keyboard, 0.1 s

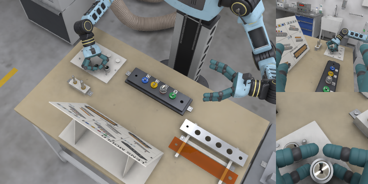R -185 1182 768, 28 70 -65, -92 0 -40, 4, tips 19 -12 106, 19 9 103, -19 20 109, -19 -21 110. L 262 882 537, -95 13 28, 26 -14 96, 112, tips 19 66 131, 19 -66 131, -19 -66 131, -19 66 131. Base. Camera 1201, 0 87 49, 100 -1 0

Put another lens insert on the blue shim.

R> r5
